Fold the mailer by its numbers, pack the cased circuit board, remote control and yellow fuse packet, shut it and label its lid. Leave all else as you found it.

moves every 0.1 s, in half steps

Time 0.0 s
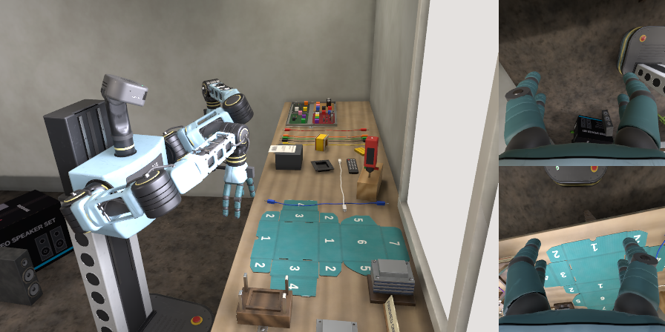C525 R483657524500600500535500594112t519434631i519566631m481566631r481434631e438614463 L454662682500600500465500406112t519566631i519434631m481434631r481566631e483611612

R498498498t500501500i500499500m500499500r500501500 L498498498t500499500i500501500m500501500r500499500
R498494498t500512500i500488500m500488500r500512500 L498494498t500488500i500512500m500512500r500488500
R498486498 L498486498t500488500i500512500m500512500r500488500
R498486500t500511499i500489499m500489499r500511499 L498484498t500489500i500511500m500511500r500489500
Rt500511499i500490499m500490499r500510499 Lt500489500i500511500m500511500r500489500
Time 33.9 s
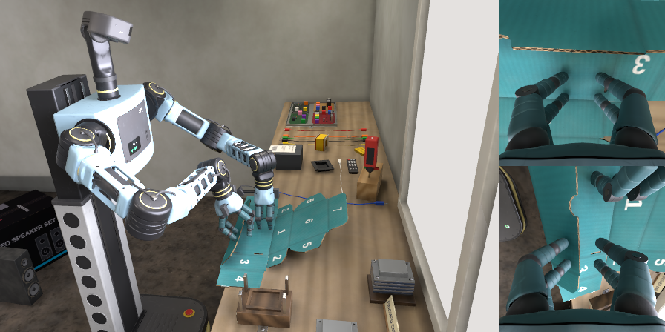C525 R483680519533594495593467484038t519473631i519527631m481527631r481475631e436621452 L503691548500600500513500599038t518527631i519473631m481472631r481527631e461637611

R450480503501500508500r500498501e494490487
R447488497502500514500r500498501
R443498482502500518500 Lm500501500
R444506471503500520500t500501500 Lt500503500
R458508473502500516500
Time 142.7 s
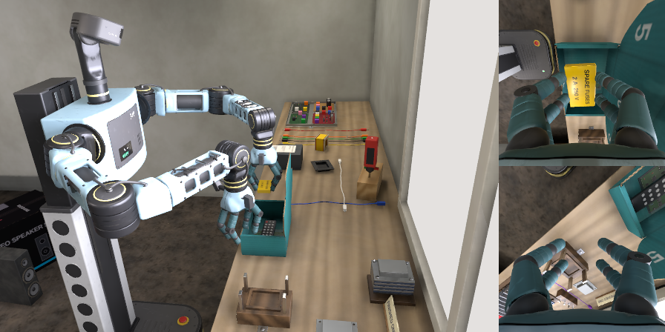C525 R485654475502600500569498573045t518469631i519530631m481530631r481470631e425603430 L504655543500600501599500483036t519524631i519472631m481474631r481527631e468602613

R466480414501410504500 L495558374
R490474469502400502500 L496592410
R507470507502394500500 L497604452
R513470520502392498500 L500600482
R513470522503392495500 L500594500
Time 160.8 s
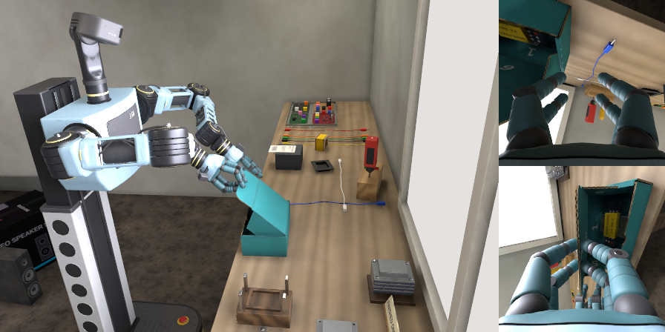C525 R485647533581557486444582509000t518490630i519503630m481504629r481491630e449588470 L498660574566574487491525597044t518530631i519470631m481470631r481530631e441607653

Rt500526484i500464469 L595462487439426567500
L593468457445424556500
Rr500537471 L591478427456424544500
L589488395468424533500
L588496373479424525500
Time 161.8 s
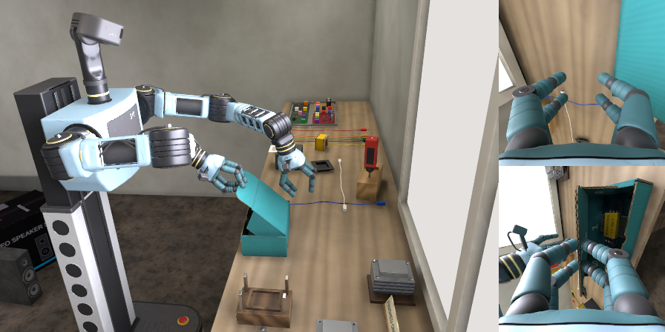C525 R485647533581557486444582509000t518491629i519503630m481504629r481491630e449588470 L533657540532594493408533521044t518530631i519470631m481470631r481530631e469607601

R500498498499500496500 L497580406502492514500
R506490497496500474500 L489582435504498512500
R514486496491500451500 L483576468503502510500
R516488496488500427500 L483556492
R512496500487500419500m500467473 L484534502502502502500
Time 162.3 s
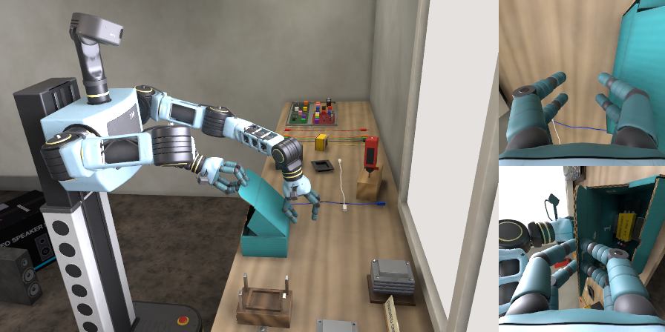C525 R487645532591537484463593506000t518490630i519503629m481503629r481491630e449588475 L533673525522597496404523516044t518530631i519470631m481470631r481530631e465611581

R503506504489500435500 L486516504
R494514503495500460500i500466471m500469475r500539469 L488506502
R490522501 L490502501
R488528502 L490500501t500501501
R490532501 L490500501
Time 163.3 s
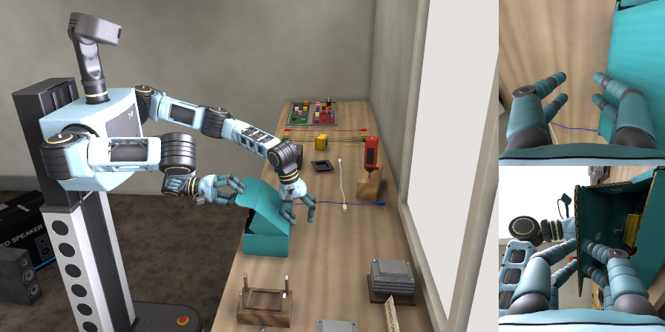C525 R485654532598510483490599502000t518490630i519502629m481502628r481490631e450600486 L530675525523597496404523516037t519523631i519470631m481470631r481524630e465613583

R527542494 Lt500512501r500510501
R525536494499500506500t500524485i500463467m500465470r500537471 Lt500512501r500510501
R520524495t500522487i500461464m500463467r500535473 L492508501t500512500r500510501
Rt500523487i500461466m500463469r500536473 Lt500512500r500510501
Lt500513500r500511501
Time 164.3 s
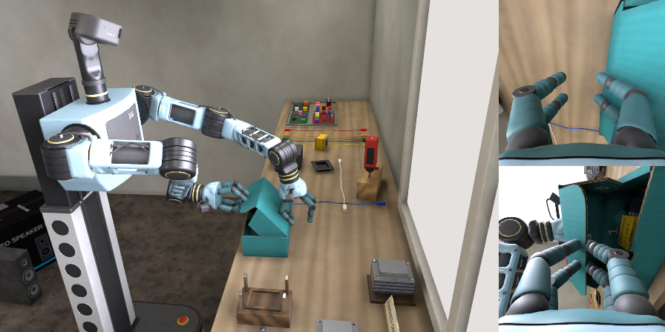C525 R488660532598510484490599502000t518492628i519506632m481507631r481492629e450603487 L530674526522598496404522515041t519527630i519470631m481470631r481528630e466613583

R508530499505500540500t500498500i500502500m500502500r500498500 L494508501r500514501
R506526497507500552500t500496501i500502499m500502499r500497501 L496508501t500516501
R502518498508500555500t500490501i500512497m500511497r500491501e503464447 L498508500
R496512499508500559500t500487502i500513496m500511497r500489501 L498508500t500514500
R494508501510500555500t500491502r500489501 L498508500t500507500i500501500m500502500r500505500
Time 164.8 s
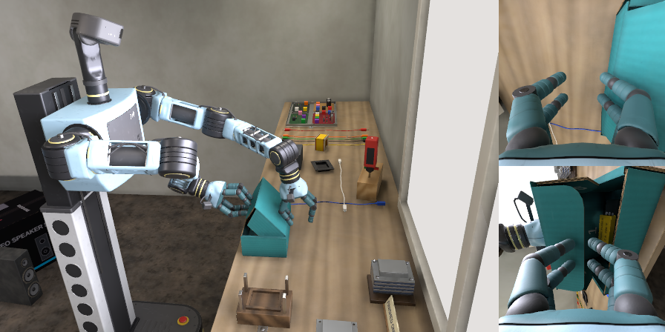C525 R488665532590540485460592506022t518481629i519519631m481519631r481480630e450599479 L530674525521598496404522516047t518533631i519470631m481470631r481533631e466613582

R494510501509502551500t500497501i500505499m500505500r500490501 Lt500495500i500509499m500509499r500491499
R496510501508500545500t500500501i500500501m500501501r500493502 L498506500499502494500t500486497i500519495m500519495r500478495
R498512500507500539500t500502500i500496500m500496500r500503500 L498502500498500486500t500479495i500528490m500528490r500469490
R498514500507500533500t500510497i500484495m500483495r500520495 L496494503497500476500t500503501i500492501m500492501r500504501
R496516501506500525500t500518494i500473489m500473489r500532489 L492490501496500468500t500512503e508504561
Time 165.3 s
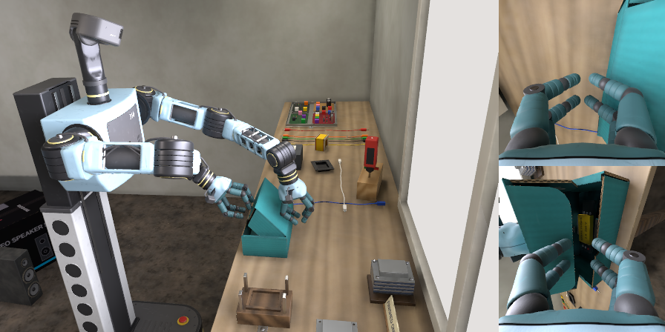C525 R487668532574566488435575511023t518480630i519519630m481519630r481477630e449596471 L530675525527596495405528516013t519518628i519489626m481490626r481512626e466614586

R492520501t500514495i500478491m500479491r500524491 L490486503495500460500t500516504r500518505
R490520501501500508500t500489504i500512504m500513504r500489504 L488484502492502457500t500511502
R490522501t500483506i500519507m500518506 L484486502492502455500t500508501r500505501
R492520501 L484488502491502453500r500504500
R492518501t500489502 L484492502491500453500t500504499r500504500
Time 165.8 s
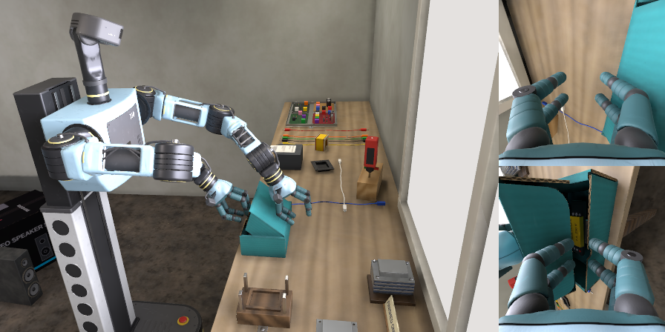C525 R485672532569572488430570512023t518480631i519520630m481520630r481480630e449598471 L530671526554584491418555514047t518534632i519470631m481471631r481530631e467615599

R492516501t501491502 L484492502492500455500t500502499
R494514501t501492501 L484496502492500457500t500501499
R496510501 L484496502494502458500t500501499
R498506500t500493501 L486498500495502464500t500500499e494514513
hold
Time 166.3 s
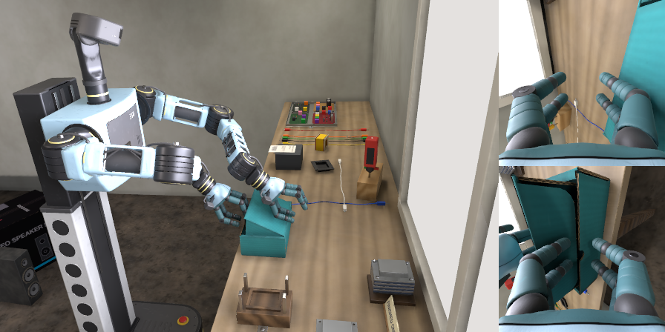C525 R484675533569572488429570512030t519477631i519523631m481523631r481477631e449600472 L528668526575564487437577510045t519532631i519470631m481470631r481531631e466618605

hold
Lt500502500r500501500
Rt499494501 Lt500502500
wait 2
R508492497 L500510498
R509488495 L499508496499500494500
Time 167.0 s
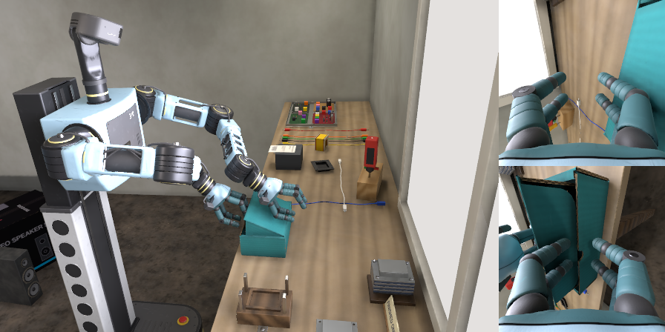C525 R483675533569572488429570512030t518477631i519523631m481523631r481477631e449600472 L527667526578562486439579510044t519530631i519470631m481470631r481530631e466617606

R507492495t500494501 L499508494499500490500r500502499
R503502495500500500500 L497508494
R502506498 L497510496499498490500
hold
hold
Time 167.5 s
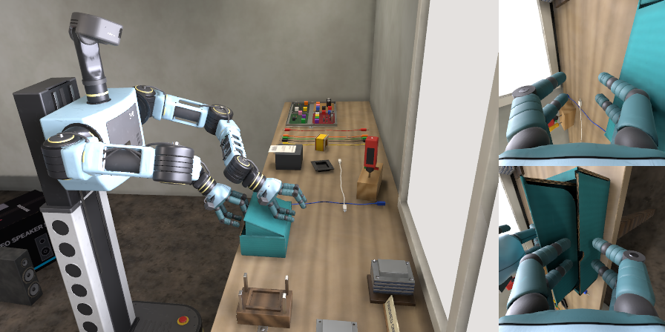C525 R484675533569572488429570512029t518477631i519523631m481523631r481477631e449600472 L527667526579559485442581510044t519531631i519470631m481470631r481529631e465618606

Lr500503500
Lt500501500
hold
R501498496 L497510496499498492500
R499500496t500494502 L497508496499498490500
R496500499 L495508497498496484500r500504500
R492500499 L494508497497496478500r500504501
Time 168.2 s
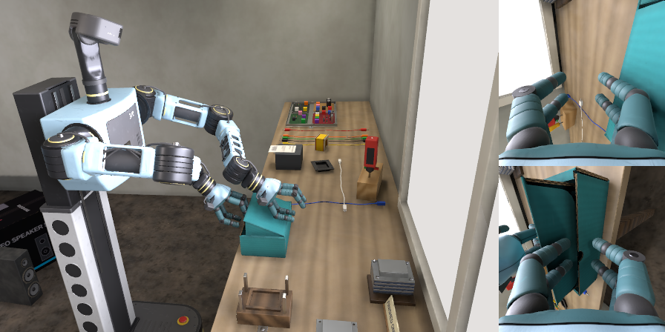C525 R483676532569572488429570512030t518477632i519523631m481523631r481477631e449600472 L527667526581557485444582510044t519530631i519470631m481470631r481529631e465618606

R481500497t501494501 L492508497496496474500
R468500488 L490506497494498471500
R450498462 L490506499494498471500
R431496427 L492504499494498473500
R425486395507506505500t500502499 L494500499497498476500r500501500
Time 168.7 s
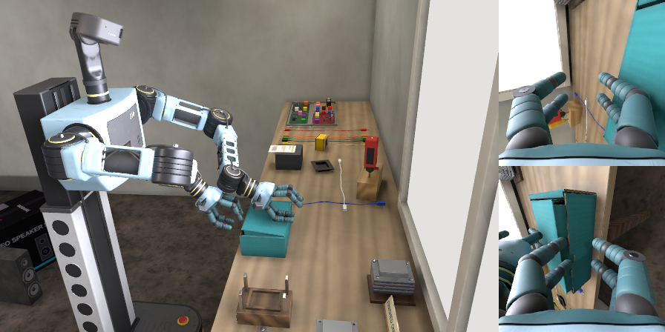C525 R476676527569572488429570512035t519471633i519523631m481523631r481477631e448600468 L525667526589543484458590507045t519531631i519470631m481470631r481532632e464622606

R436468372518520516500t499505498 L494502499497498478500e497512490
R451450361530534524500t499505499e423444339 L494502499497498478500r500500499
R462440358537542531500e387442326 L494502499497498478500
R476434368539550533500e369446342 L494502499497498480500t501500500r500500499
R492432384537560535500 Lt501500501
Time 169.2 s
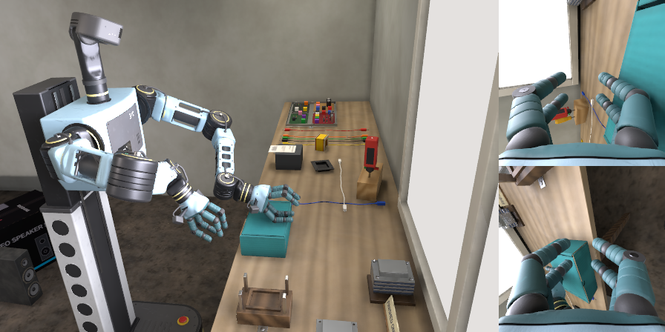C525 R466668502556582490425556536030t518476631i519523631m481523631r481477631e432590435 L524666526593532484469595506044t519531631i519470631m481470631r481531631e463623606

R510430400537570537500 L502500500500498500500r500501500
R524430410535576538500 L512494500502498518500
R530428413536580540500 L522474499505498538500
R531426415536582540500 L528446498509498553500t499499499r500501500
R523436432531568532500 L520440497509500551500r500499500
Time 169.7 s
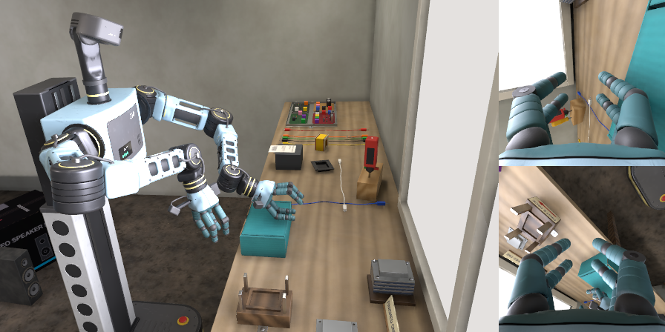C525 R469653479523597493450518585030t518477631i519523631m481523631r481477631e413585422 L527663525588546486455589508044t519530632i519470631m481470631r481531631e465620606

R513460460519542520500 L510454497505500534500e516456496
L502478498
hold
hold
R498498502
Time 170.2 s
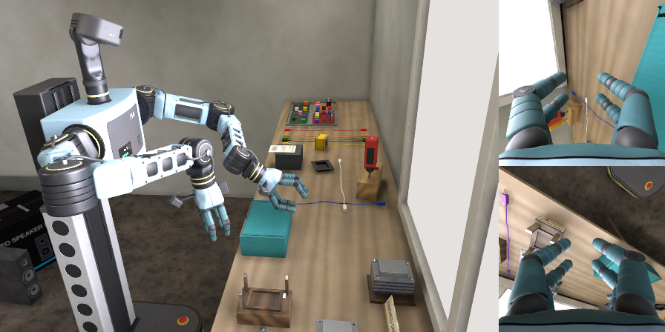C525 R471648474514599498466507594030t518477631i519523631m481523631r481477631e410585421 L528658525580559487442581510043t518530631i519470631m481470631r481530631e467614606

hold
hold
R498500502 L498500502
L499500504
hold
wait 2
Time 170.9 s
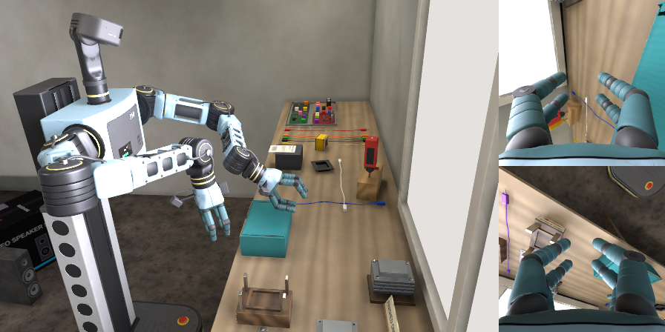C525 R471648474514599498466507594030t518477631i519523631m481523631r481477631e410585421 L528658525580558487442581510043t518530631i519470631m481470631r481530631e467614606

R484494484505530507500t500506500i500494500m500495500r500505500 L491456519501502508500
R467490468508558515500t500504499i500496499m500497499r500504499e472496488 L482418543502502516500
R453490454511582519500t500513496i500482494m500482494r500518494 L468412577503502522500
R449494452509584521500t500505500i500496500m500496500r500504500 L456434605503500524500
R463498465504562516500i500498501r500502501 L449464626505500524500e469468611
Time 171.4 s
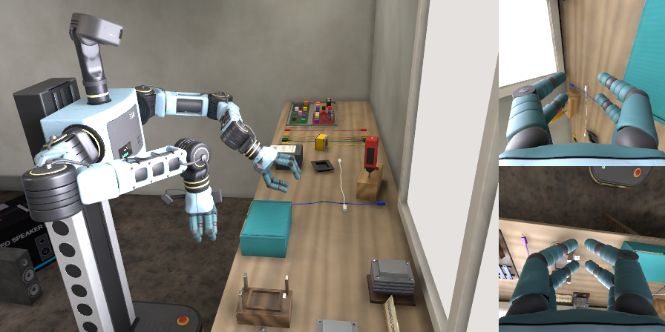C525 R463647467503600500509500600009t518487630i519512629m481513629r481487629e404586418 L523646538572568487433574511044t518530631i519470631m481470631r481530631e466608617

Rt500501502i500501503m500501503r500499503 L444484637505500524500e456470617
Rr500501502 L442494639505500524500
Rt500503499i500496499m500497499r500503499 L441498641506500525500
Rt500514494i500480491m500481491r500520491 L441498641506500525500
R498498500500500500500t501500500i500499500m500499500r500501500 L441498641506500525500
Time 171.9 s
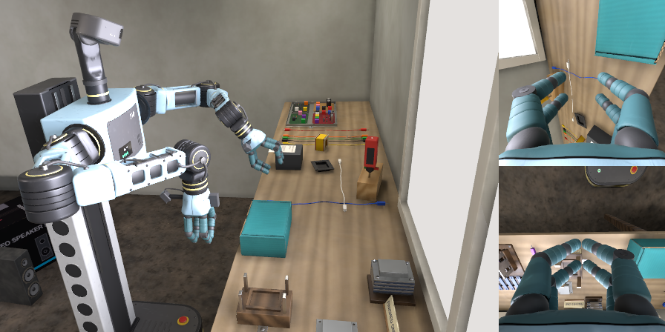C525 R462647465500600500518500598000t518491629i519508629m481509629r481492629e402586417 L512645564561578489423562514044t518530631i519470631m481470631r481530631e453603642

Ri500504502m500503502 L441494641506500525500
R498498500t500495502 L441490641506498525500
L440482639506500525500
L445476631503500524500
L460478592502500518500
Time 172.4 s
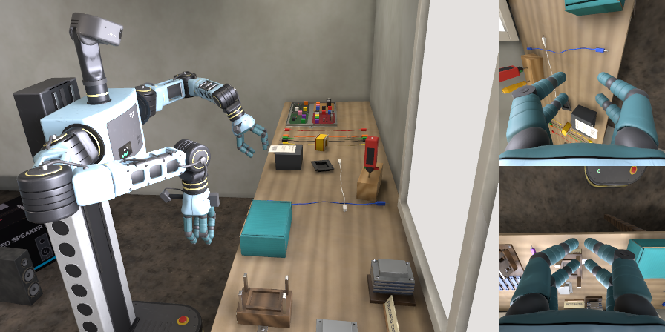C525 R462647465500600500518500598007t518488631i519511631m481512631r481489631e402586417 L499642595546588491413547516044t518530631i519470631m481470631r481530631e431597661

Ri500501500 L477488550
hold
hold
hold
hold
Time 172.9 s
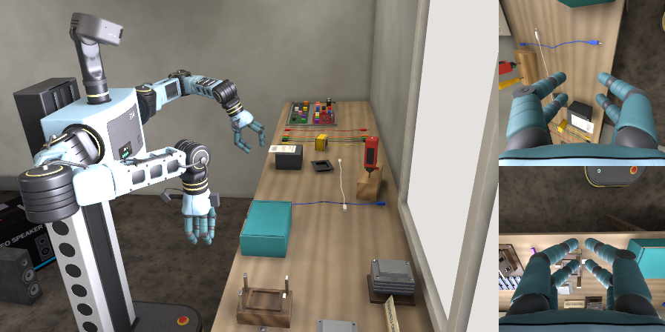C525 R462647465500600500518500598008t518488631i519512631m481512631r481489631e402586417 L497641599543590492411544516044t518530631i519470631m481470631r481530631e425596663

B499503500
L498498500 B497510500
B494522499
B490533499
B487543499
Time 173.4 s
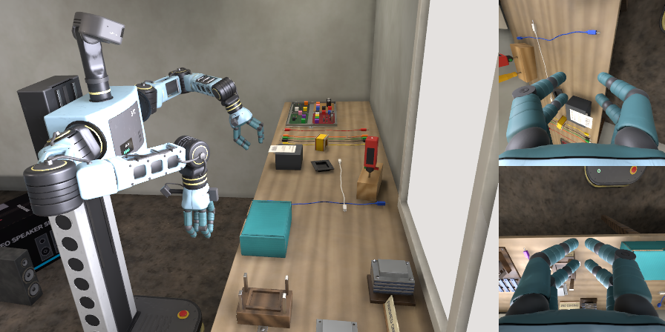C525 R461647476500600500518500598008t518488631i519512631m481512631r481489631e401586426 L496641609543590492411544516044t518530631i519470631m481470631r481530631e424596672

B484551499
B483558498
B482561498
B481562498
B481562498
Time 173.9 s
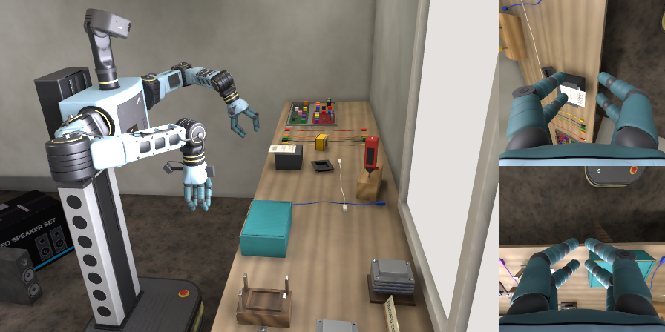C525 R456647509500600500519500598008t518488631i519512631m481512631r481489631e396586458 L492641642543590492412544516044t518530631i519470631m481470631r481530631e421596703

B483559498
B484553498
B486546499
B489537499
B492527499
